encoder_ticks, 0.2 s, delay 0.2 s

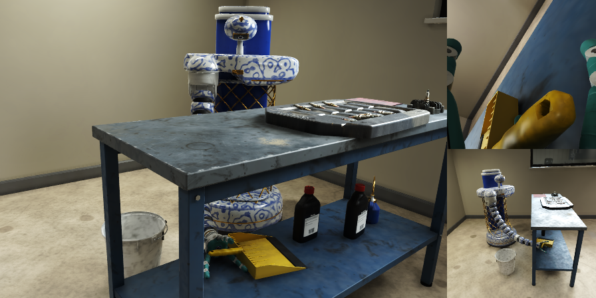R joints -4 13 -3 11 96 -7 73, 1025 64 323, 87 49 -6, -1 -10 -99, 142, tips 0 -82 147, 70 41 147, -72 38 146. Torso joints 23. Camera 2146 177 1031, -96 -12 -26, -13 99 3
2002,2201,2014,2168,3139,1967,2873,142,0,-82,147,70,41,147,-72,38,146,23

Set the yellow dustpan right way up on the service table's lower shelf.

1884,2146,2118,2239,2987,1968,3221,142,0,-82,147,71,41,147,-76,47,143,23
